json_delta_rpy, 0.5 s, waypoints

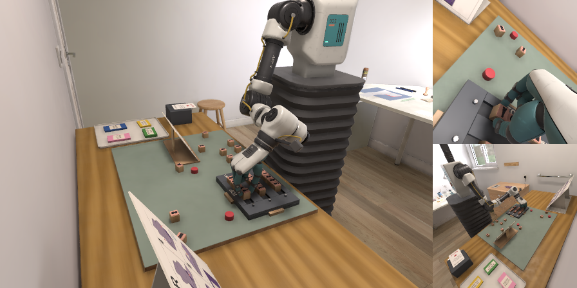R 397 -452 57, -1 0 -100, 15 -99 0, 9, tips 15 30 124, 15 63 125, 7 45 63, -10 42 56, -22 41 51. Base. Camera 1021 -719 534, -86 25 -44, 27 96 2

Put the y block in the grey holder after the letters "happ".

{"arm": {"position": {"x": -2.8, "y": -0.4, "z": -6.0}, "grip": 0.00, "thumb": {"thumb_x": 1.0, "thumb_y": 12.6, "thumb_z": -3.6}, "index": {"index_x": 1.7, "index_y": -12.9, "index_z": -3.9}, "middle": {"middle_x": 0.0, "middle_y": 0.0, "middle_z": -0.1}, "ring": {"ring_x": -0.2, "ring_y": -0.7, "ring_z": 0.1}, "little": {"little_x": 0.7, "little_y": -0.8, "little_z": 0.7}}, "base": {"forward": 0.2, "left": -0.1, "turn_left": 0.0}}
